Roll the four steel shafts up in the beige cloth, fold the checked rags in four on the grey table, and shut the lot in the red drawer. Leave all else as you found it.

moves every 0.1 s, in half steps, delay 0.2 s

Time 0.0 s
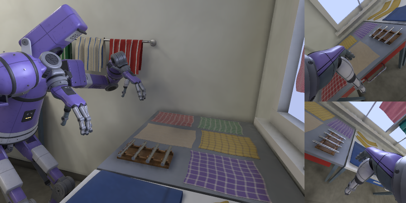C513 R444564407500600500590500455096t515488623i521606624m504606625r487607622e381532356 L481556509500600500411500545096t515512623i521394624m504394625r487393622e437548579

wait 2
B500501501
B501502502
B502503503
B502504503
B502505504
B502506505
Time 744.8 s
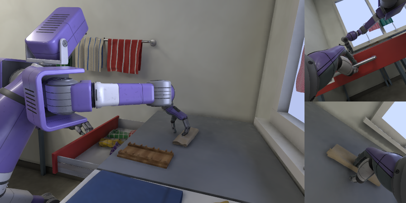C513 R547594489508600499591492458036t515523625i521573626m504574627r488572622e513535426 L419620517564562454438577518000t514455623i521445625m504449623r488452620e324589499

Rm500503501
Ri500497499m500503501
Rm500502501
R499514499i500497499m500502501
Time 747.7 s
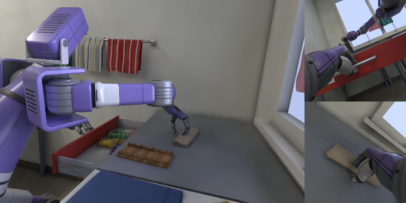C513 R547594489506600500591494458034t515523625i521571625m504571626r488572622e513535425 L419620517564562454438577518000t514455623i521445625m504449623r488452620e324589499

R497510500
R497512500m500500499
R499512499
R499514499i500499500
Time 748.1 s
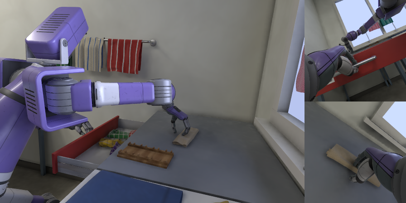C513 R547594489507600500591493458034t515523625i521572625m504572625r488572622e513534425 L419620517564562454438577518000t514455623i521445625m504449623r488452620e324589499

hold
R497514500m500500501
hold
hold
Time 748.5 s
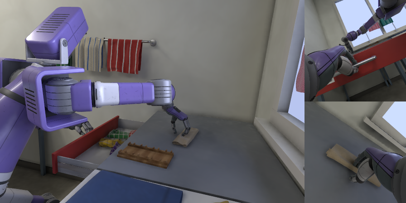C513 R547594489508600500591493458034t515523625i521572625m504571624r488572622e513535426 L419620517564562454438577518000t514455623i521445625m504449623r488452620e324589499

hold
Rm500500502r500500499
Ri500499500
hold
hold
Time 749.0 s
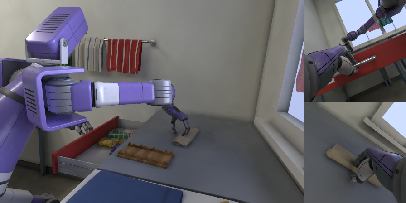C513 R547594489508600500591493458034t515523625i521572625m504571625r488572621e513535426 L419620517564562454438577518000t514455623i521445625m504449623r488452620e324589499

Rr500500501
Rm500501501
R499512499
R499510499
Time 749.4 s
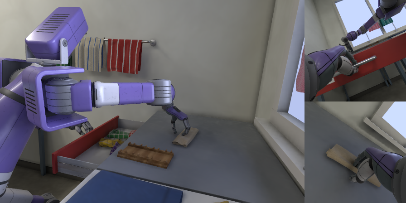C513 R547594489508600500591493458033t515523625i521571625m504571625r488572621e513535426 L419620517564562454438577518000t514455623i521445625m504449623r488452620e324589499

R499506499
R497502500
R497498500
R500496500m500501501
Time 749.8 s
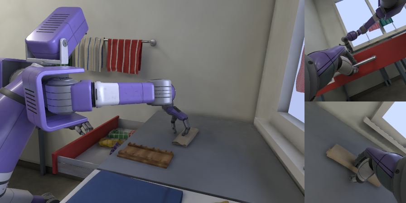C513 R547594489507600499591493458034t515523625i521571625m504571625r488572622e513534426 L419620517564562454438577518000t514455623i521445625m504449623r488452620e324589499

R500496500
hold
Rm500499499
hold
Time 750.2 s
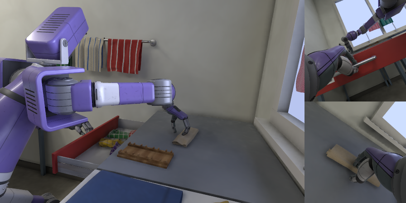C513 R547593489507600500591494458034t515523625i521571625m504572626r488572622e513534425 L419620517564562454438577518000t514455623i521445625m504449623r488452620e324589499

hold
hold
hold
hold
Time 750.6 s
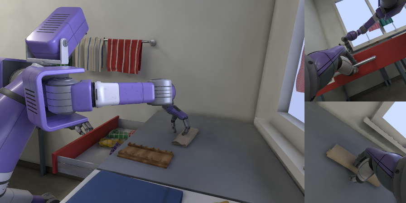C513 R547593489506600500591494458033t515523625i521571625m504571625r488572622e513534425 L419620517564562454438577518000t514455623i521445625m504449623r488452620e324589499

Rt500502500i500499500m500499500r500498500
R501500499499500496500t500506500i500495500m500495500r500494500
R501500499498500493500
R501500499497500492500t500502500i500499500m500499500r500495500
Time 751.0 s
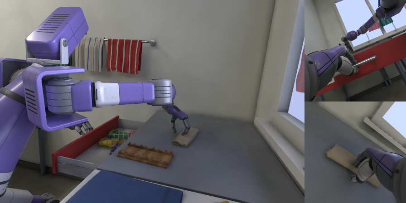C513 R547593489507600500591494458032t515524625i521570625m504571625r488571622e513534425 L419620517564562454438577518000t514455623i521445625m504449623r488452620e324589499

R501500499497500492500t500507498i500497499m500498499r500495500
R503502500496500493500t500501500i500499500m500498500r500500499
R504502499496500493500t500504499i500498500m500498500r500497500
Rt500506498i500496499m500498499
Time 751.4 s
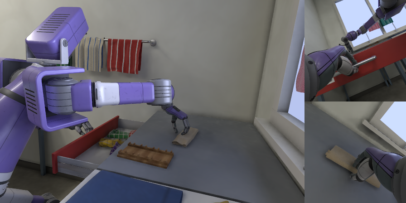C513 R547593489512599498590488459021t515530624i521566625m504567625r488564622e513534426 L419620517564562454438577518000t514455623i521445625m504449623r488452620e324589499

Rt500498500i500500501m500499500r500502500
Rm500501500
Ri500502501m500501501
Rr500501500
